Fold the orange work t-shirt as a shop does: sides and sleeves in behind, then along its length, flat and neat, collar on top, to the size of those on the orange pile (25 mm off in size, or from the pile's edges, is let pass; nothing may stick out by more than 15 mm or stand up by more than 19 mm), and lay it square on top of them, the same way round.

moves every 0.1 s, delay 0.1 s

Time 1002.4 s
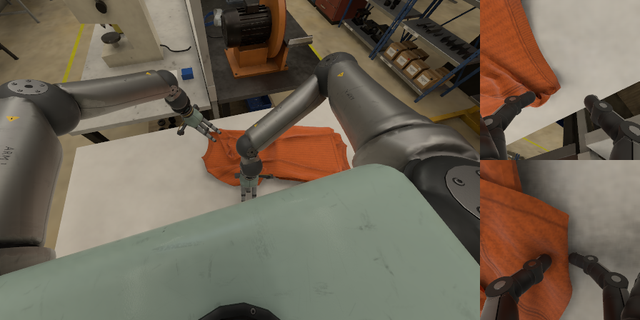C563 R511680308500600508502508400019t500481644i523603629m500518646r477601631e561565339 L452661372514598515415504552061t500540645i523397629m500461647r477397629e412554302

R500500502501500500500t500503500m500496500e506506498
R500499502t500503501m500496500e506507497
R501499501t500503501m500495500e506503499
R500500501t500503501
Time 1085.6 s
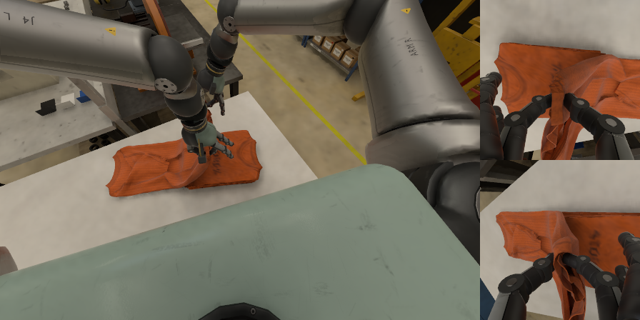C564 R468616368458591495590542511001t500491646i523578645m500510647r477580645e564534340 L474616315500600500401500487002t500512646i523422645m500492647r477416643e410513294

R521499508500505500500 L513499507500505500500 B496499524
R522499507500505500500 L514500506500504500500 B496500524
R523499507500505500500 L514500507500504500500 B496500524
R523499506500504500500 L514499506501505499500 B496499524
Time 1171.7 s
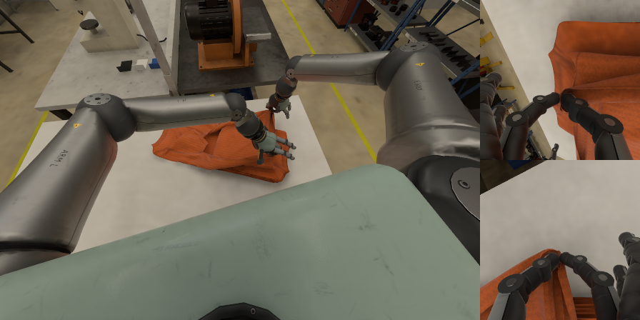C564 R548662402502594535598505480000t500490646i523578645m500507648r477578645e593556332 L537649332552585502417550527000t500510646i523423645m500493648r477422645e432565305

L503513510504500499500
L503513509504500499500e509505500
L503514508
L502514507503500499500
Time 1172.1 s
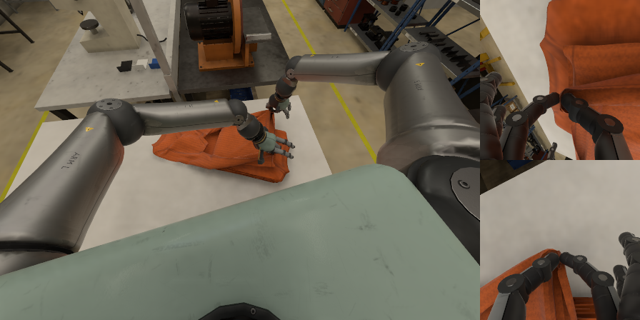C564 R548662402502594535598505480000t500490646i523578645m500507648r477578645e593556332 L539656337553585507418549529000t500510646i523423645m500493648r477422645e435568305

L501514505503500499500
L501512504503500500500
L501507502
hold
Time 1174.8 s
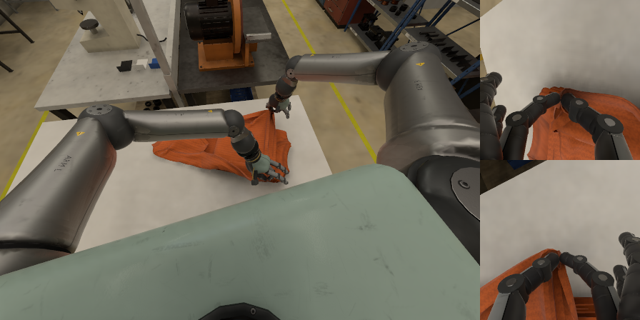C564 R548662402502594535598505480000t500490646i523578645m500507648r477578645e593556332 L528658304542588477412546513000t500510646i523423645m500493648r477422645e429571303

L492506480496500503500
L492507481496501502500
L492507482496501502500
L493507483496500502500
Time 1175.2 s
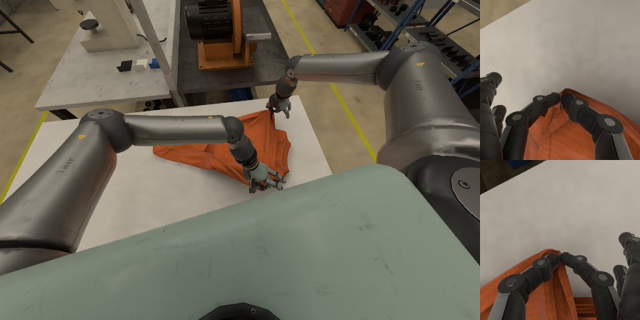C564 R548662402502594535598505480000t500490646i523578645m500507648r477578645e593556332 L525660297539588472410543510000t500510646i523423645m500493648r477422645e428573303

L494506485496500502500
L494506487497501502500
L496503491e501499500
Le501497501
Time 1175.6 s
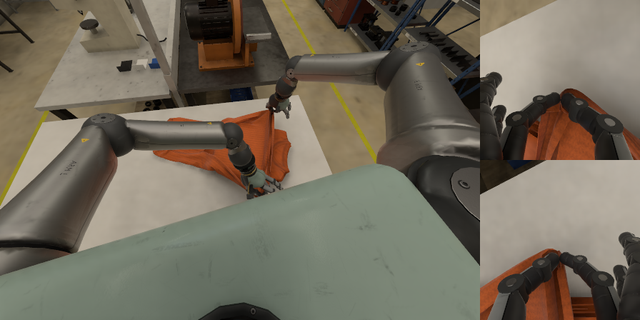C564 R548662402502594535598505480000t500490646i523578645m500507648r477578645e593556332 L522663291536587467409541509000t500510646i523423645m500493648r477422645e428575302

hold
L500500498
hold
hold
hold
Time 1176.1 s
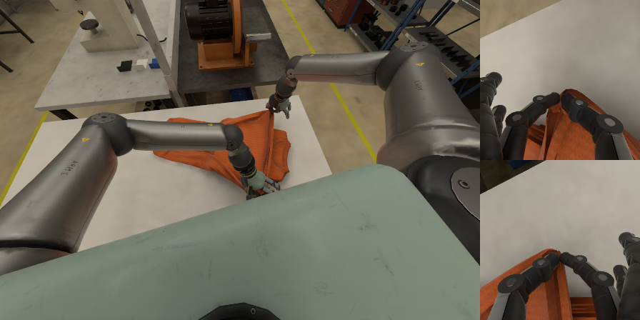C564 R548662402502594534598505480000t500490646i523578645m500507648r477578645e593556332 L522664290536587466409541509000t500510646i523423645m500493648r477422645e428575302

L500501502501500500500
L501503506502500500500
L502503509503499499500
L502503509504499499500
L502502510504500499500
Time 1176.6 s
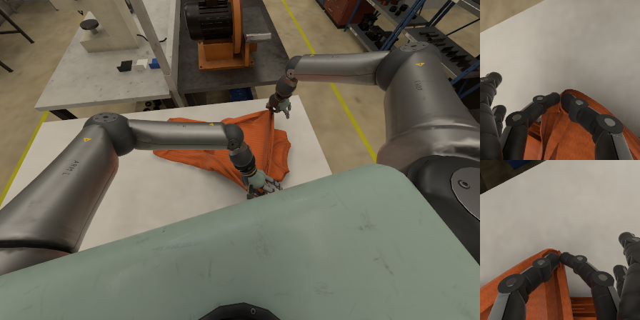C564 R548662402502594535598505480000t500490646i523578645m500507648r477578645e593556332 L522665293536588469409541510000t500510646i523423645m500493648r477422645e428575302

L503501510505500499500
L503500511505500499500
L503499510505500498500
L503497511505500498500
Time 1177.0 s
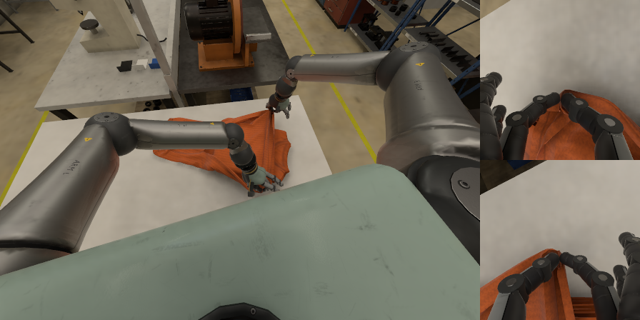C564 R548662402502594535598505480000t500490646i523578645m500507648r477578645e593556332 L524666298538589475410542513000t500510646i523423645m500493648r477422645e429574302

L503495510505500498500
L504493511505500497500
L504492511505499497500
L504492511505499497500
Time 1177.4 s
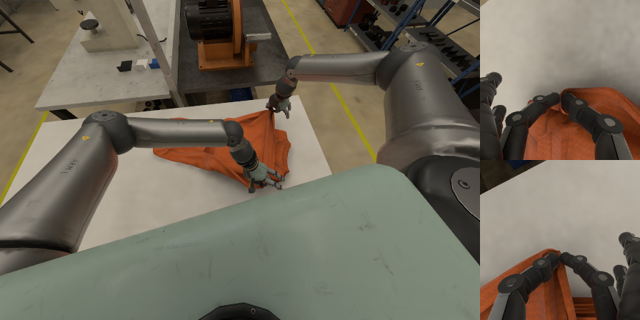C564 R548662402502594535598505480000t500490646i523578645m500507648r477578645e593556332 L526664303540589481411543515000t500510646i523423645m500493648r477422645e428573303

L504493511505500497500
L504494511506500498500
L504494512506500498500
L505494511506500498500
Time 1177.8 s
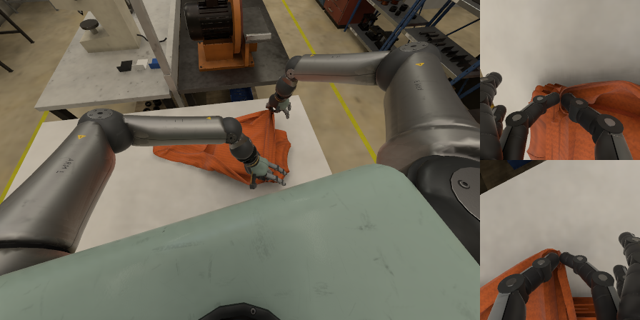C564 R548662402502594535598505480000t500490646i523578645m500507648r477578645e593556332 L528662308544589488413545518000t500510646i523423645m500493648r477422645e428572303

L505494512506500498500
L505495512505500498500
L505497513505500498500
L505498512505500498500e502497501
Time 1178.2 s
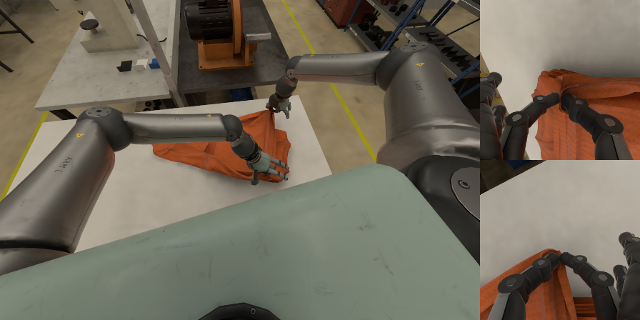C564 R548662402502594535598505480000t500490646i523578645m500507648r477578645e593556332 L531659315547588496414546522000t500510646i523423645m500493648r477422645e428571303

L504499511505500498500e502497501
L504499512504500498500
L504499512504500498500
L505499512504500498500
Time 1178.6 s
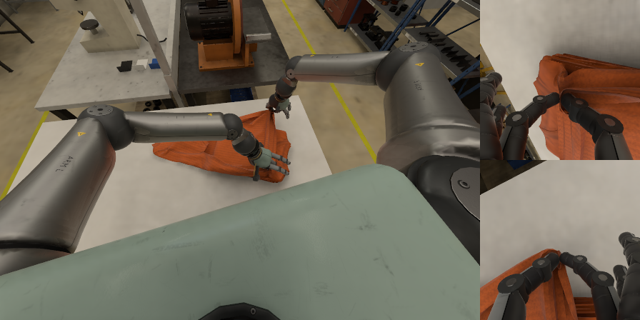C564 R548662402502594535598505480000t500490646i523578645m500507648r477578645e593556332 L533659321549587501416547526000t500510646i523423645m500493648r477422645e429571304

L504500512504500498500
L504499512503500498500
L503499511503500498500
L503499510503500499500
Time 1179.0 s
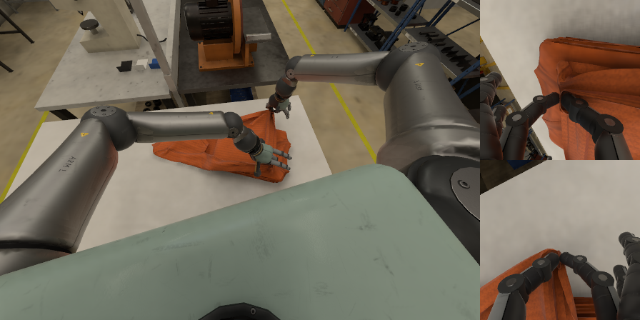C564 R548662402502594535598505480000t500490646i523578645m500507648r477578645e593556332 L535659326551586505417548528000t500510646i523423645m500493648r477422645e430571304

L503499509503500499500
L503499509503500499500
L502499508503500499500
L501499504502500499500
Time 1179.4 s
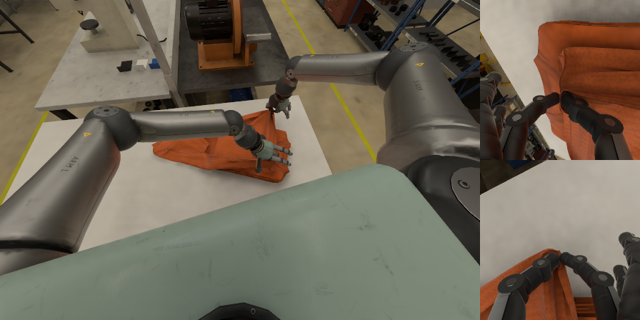C564 R548662402502594535598505480000t500490646i523578645m500507648r477578645e593556332 L536659332553585509418548530000t500510646i523423645m500493648r477422645e432571304

hold
hold
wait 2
L500499499
hold
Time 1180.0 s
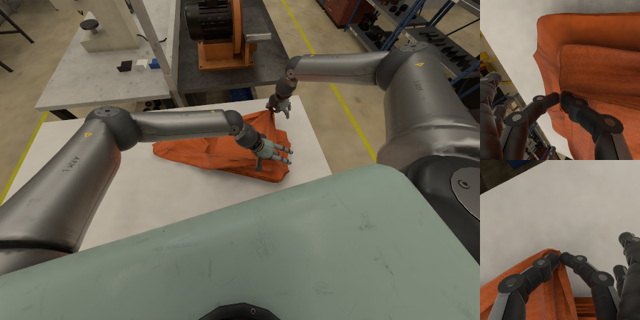C564 R548662402502594535598505480000t500490646i523578645m500507648r477578645e593556332 L537659332553584510418548531000t500510646i523423645m500493648r477422645e432571304

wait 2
L500502497502500500500
L500504496505499500500
L499506495507499500500
L499507494507500500500
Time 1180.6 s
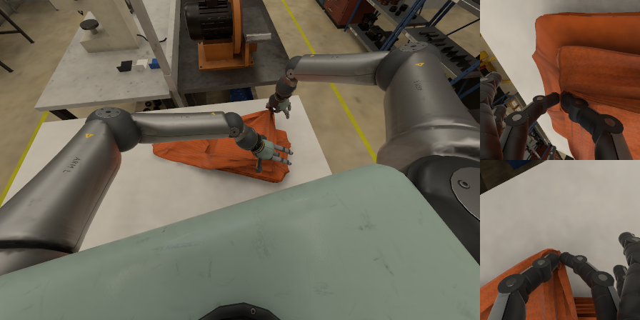C564 R548662402502594535598505480000t500490646i523578645m500507648r477578645e593556332 L537660332553584513418547532000t500510646i523423645m500493648r477422645e431572303

R499501496499500500500 L499508494507500500500
R498504493497500499500 L499506495506499500500
R496505492496500499500
R496504492496501499500 L499502498501500500500
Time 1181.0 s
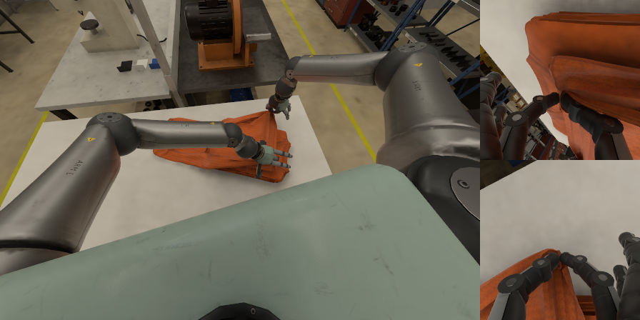C563 R548663401503595532598504480000t500490646i523578645m500507648r477578645e592557332 L537663331553582522418544536000t500510645i523423645m500493648r477422645e430575302

R497503490495501499500 L499502498
R497503489495500500500
R497502489494500499500 Lt500485493
R497500488494501499500
